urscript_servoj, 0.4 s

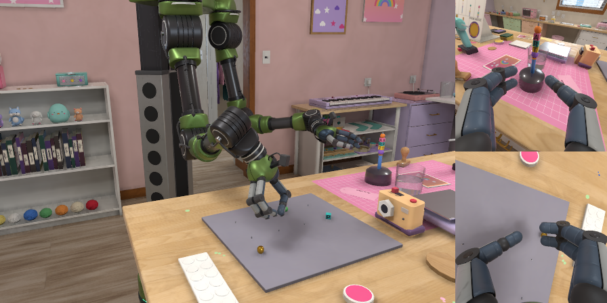R joints 52 18 99 39 -102 63, 493 -622 88, 40 -40 -82, -43 -87 22, 25, tips 0 -21 130, 12 20 130, -12 21 131. L joints -11 6 95 72 -59 27, 655 -21 116, 87 -43 -23, -44 -90 0, 44, tips 0 31 145, 12 -30 146, -12 -30 146. Torso joints 551. Base. Camera 635 -1369 467, -31 91 -28, 95 32 -2
servoj([0.9033, 0.3094, 1.7322, 0.6759, -1.7787, 1.0955]) # right
rq_move(205) # right
set_thumb([0.000, -0.021, 0.130]) # right
set_index([0.012, 0.020, 0.130]) # right
set_middle([-0.012, 0.021, 0.131]) # right
servoj([-0.1956, 0.0977, 1.6503, 1.2558, -1.0306, 0.4650]) # left
rq_move(165) # left
set_thumb([0.000, 0.031, 0.145]) # left
set_index([0.012, -0.030, 0.146]) # left
set_middle([-0.012, -0.030, 0.146]) # left
set_torso([0.551])
set_base([0.000, 0.000, 0.0000])

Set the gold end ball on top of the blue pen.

servoj([0.9885, 0.3345, 1.5663, 0.6874, -1.7170, 0.9484]) # right
set_thumb([0.000, -0.021, 0.129]) # right
set_middle([-0.012, 0.021, 0.130]) # right
servoj([-0.2507, 0.2254, 1.3465, 1.4371, -0.8974, 0.1739]) # left
rq_move(166) # left
set_index([0.012, -0.031, 0.146]) # left
set_base([0.000, 0.000, 0.0001])
